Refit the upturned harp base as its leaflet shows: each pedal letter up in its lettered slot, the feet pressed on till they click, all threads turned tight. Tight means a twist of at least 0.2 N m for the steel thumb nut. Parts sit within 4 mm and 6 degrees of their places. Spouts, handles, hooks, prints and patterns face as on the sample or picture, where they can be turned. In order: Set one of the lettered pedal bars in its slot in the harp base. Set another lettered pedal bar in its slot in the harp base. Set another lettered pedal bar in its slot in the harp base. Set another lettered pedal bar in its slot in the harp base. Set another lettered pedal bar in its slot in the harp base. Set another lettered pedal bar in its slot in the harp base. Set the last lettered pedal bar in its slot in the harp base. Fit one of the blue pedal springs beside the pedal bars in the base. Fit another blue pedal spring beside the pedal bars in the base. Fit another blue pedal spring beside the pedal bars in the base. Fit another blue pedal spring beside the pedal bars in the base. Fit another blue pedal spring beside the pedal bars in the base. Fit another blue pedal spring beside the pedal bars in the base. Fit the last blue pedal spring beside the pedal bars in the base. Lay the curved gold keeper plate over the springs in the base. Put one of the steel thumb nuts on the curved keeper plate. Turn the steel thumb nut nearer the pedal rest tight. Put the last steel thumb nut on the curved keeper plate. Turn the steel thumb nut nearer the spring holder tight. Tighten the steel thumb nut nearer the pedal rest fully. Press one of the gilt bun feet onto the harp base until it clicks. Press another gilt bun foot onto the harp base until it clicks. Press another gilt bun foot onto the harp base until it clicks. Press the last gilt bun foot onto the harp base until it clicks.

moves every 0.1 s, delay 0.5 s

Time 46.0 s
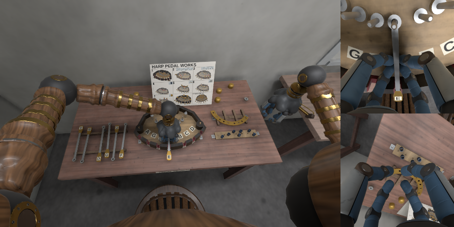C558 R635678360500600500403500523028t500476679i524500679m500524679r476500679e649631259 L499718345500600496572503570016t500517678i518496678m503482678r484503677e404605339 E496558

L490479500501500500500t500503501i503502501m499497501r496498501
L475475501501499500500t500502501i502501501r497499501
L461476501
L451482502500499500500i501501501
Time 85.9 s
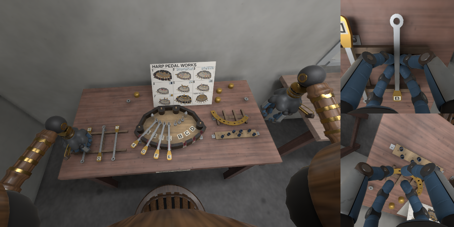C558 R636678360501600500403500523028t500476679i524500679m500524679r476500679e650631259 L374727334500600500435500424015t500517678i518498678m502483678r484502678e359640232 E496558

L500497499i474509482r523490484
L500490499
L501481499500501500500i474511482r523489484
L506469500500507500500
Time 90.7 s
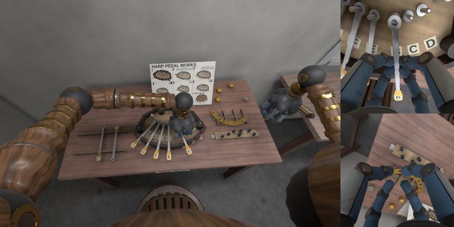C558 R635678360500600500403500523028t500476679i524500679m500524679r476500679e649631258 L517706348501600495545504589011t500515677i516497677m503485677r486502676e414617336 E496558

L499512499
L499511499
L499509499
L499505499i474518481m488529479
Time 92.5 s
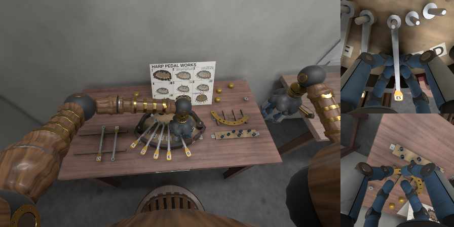C558 R635678360500600500403500523028t500476679i524500679m500524679r476500679e649631259 L517717348501600495545504589018t500519678i519496677m503481678r483503676e416622333 E496558

L492478500501501500500t500503501i502502501m498497501r497499502
L480471502r496498502
L467471504500502500500i502501501
L456478505500503500500
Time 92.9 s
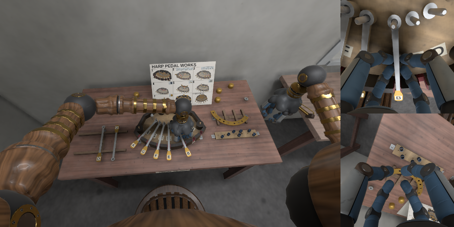C558 R635678360500600500403500523028t500476679i524500679m500524679r476500679e649631259 L517717348501600495545504589022t500521678i521497677m502479678r480502677e416622333 E496558

L450487506500503500500
L447492507500502500500i501501500
L447495507500502501500e459490483
L447497507500502501500
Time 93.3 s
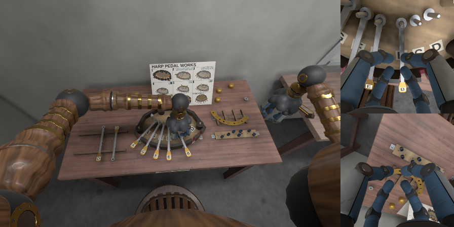C558 R635678360500600500403500523028t500476679i524500679m500524679r476500679e649631258 L511707349501600496546503589027t500524678i523499678m501477678r477501678e411618334 E496558

L448498506500503500500
L447498507
L447497507500502501500
L447497507501503501500
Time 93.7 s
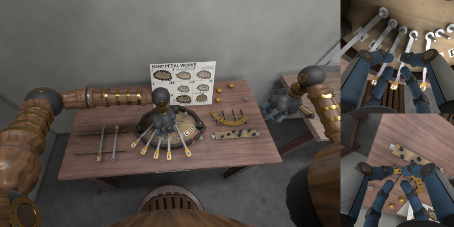C558 R635678360500600500403500523028t500476679i524500679m500524679r476500679e649631258 L490702352502600497549502587028t500524678i524500679m500476679r476500679e392611330 E496558

L447498507501503500500
L447498507500502500500e471487476
L448497507500502501500e474488476
L447497507501503501500
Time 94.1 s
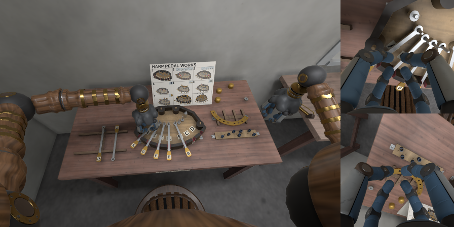C558 R635678360500600500403500523028t500476679i524500679m500524679r476500679e649631258 L467701355502600497552502585028t500524679i524500678m500476679r476500679e374606321 E496558

L447498507
L447499506500502500500
L448500506501503500500
L447502507
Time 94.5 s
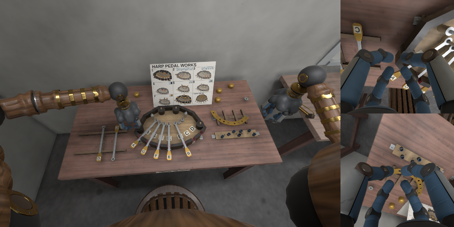C558 R636678360500600500403500523028t500476679i524500679m500524679r476500679e649631259 L444700359501600498556501583028t500524679i524500678m500476679r476500679e360599310 E496558

L449509507501502500500
L452517507501503501500
L460527505501503501500e498512490
L472535503501503500500e503520494
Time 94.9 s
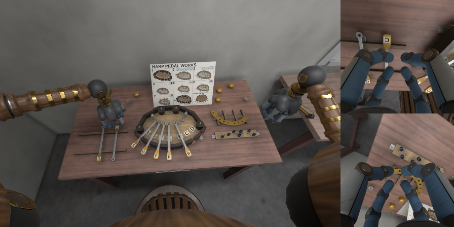C558 R636678360500600500403500523028t500476679i524500679m500524679r476500679e650631259 L421700362501600499559501581028t500524679i524500678m500476679r476500679e349592299 E496558

L484535501e506520499
L493527500e506515502
L499516499e505511503
Le503506502
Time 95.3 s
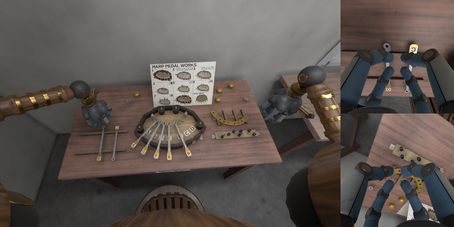C558 R636678360500600500403500523028t500476679i524500679m500524679r476500679e650631259 L400705366500600500562500578028t500524679i524500678m500476679r476500679e344589291 E496558

L500500499
hold
hold
L500504499500500501500
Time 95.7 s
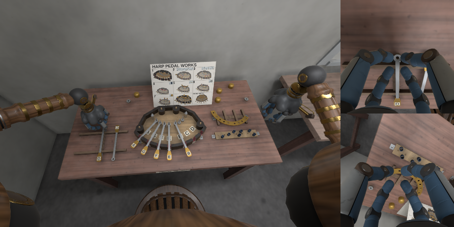C558 R636678360501600500403500523028t500476679i524500679m500524679r476500679e650631259 L394719366501600500564499577028t500524679i524500678m500476679r476500679e345597289 E496558

L501508499
L501511499
L500511499
L500510499
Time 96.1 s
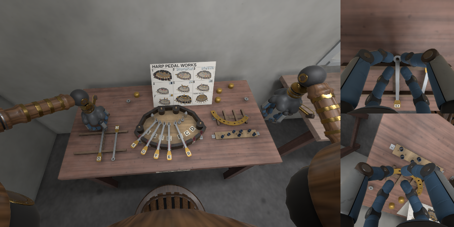C558 R636678360501600500403500523028t500476679i524500679m500524679r476500679e650631259 L394719367501600500564499577028t500524679i524500678m500476679r476500679e345598289 E496558

L499508499
L500505499
hold
hold
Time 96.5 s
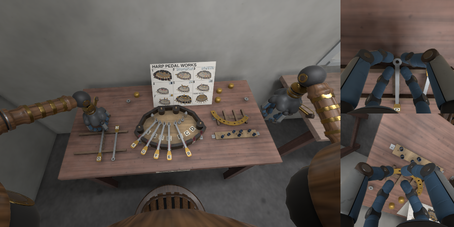C558 R636678360501600500403500523028t500476679i524500679m500524679r476500679e650631259 L394724366500600500564500577028t500524679i524500678m500476679r476500679e347600289 E496558

Lt500498500i498500500m500502500r502500500
Lt500496500i496500500m500504500r504500500
Lt500496500m500505500r504500500
Lt500496500i496500500m500505500r505500500
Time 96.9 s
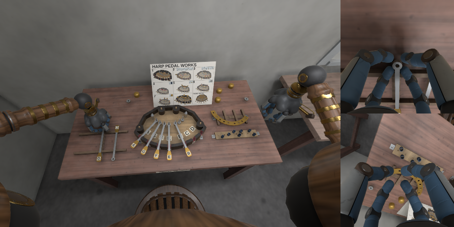C558 R636678360501600500403500523028t500476679i524500679m500524679r476500679e650631259 L394727367500600500564500577028t500524679i524500678m500476679r476500679e348602290 E496558

Lt500496500i496500500m500505500r505500500
Lt500501500i496500500m499500500r499500500
Lt500499499i499500499m499503498r502500498
Lt500489494i485500491m499517490r517500490
Lt500479487i472500481m500531480r531500480
Lt500473483i464500473m499538472r538499473
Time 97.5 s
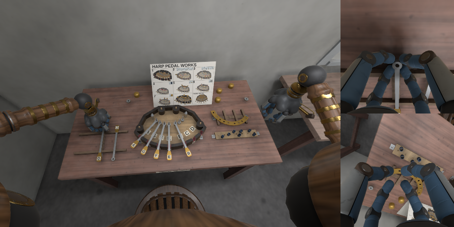C558 R636678360500600500403500523028t500476679i524500679m500524679r476500679e650631259 L394727367500600500564500577020t500520679i520500679m501480679r480500679e348602290 E496558

Lt500475483i465500474
hold
Lt500480488i472501481m499531480r529499481
Lt500483490i476501484m499527483r525499484
hold
L499498499499500500500r526499484
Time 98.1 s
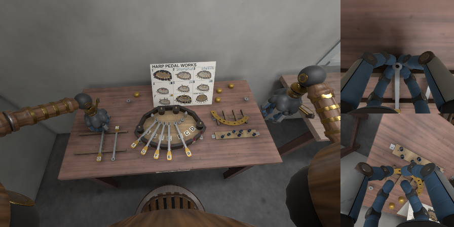C558 R636678360501600500403500523028t500476679i524500679m500524679r476500679e650631259 L394727366500600500564500577014t500517677i517500677m501483678r483501677e348602290 E496558

L499496499498500500500
L499492500495500500500
L499488501491500499500
L500485502488501499500t500481488i474501483m499529480r529498481
L500484501486500499500t500479487i472501481m500533476r533499477
L500484501486500499500t500478485i469502478m500538472r537499473
L500486500489500499500t500477485i468503478m501540470r539499471
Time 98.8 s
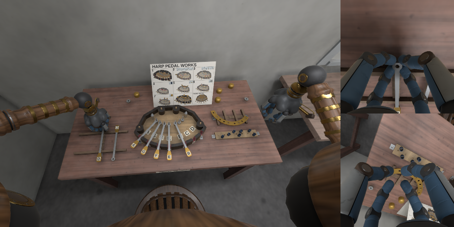C558 R636678360501600500403500523028t500476679i524500679m500524679r476500679e650631259 L394726366500600498564502577015t500517678i517500677m501483678r483501678e348601291 E496558

L500489499493500499500t500478485
Lr538499471
L499497499498500500500
hold
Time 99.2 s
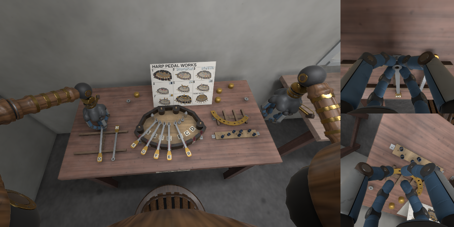C558 R636678360501600500403501523028t500476679i524500679m500524679r476500679e650631259 L394720366501598480564514575014t500515677i516498676m500481679r482500679e351598298 E496558

Lm500541468
L501498500
L507495500499499500500
L515491500499498500500
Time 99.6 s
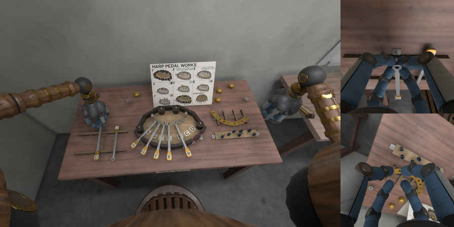C558 R636678359501600500403500523028t500476679i524500679m500524679r476500679e650631258 L394716366502596472565520574014t500515676i516498676m500481679r482500679e354597303 E496558

L529489501499496500500t500479486i469503479r539499470
L542487502499494500500
L550487502499493500500e514504515
L552487503500494500500
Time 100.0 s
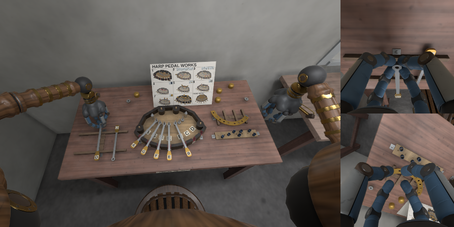C558 R636678360501600500403500523028t500476679i524500679m500524679r476500679e650631258 L394716366502596472564520574014t500515676i516498676m500481679r482500679e354597303 E496558

L552488503500494500500
L553487503500493500500
L553487503499491500500
L552488503499491500500t500479487i470504480m500542467r539498470
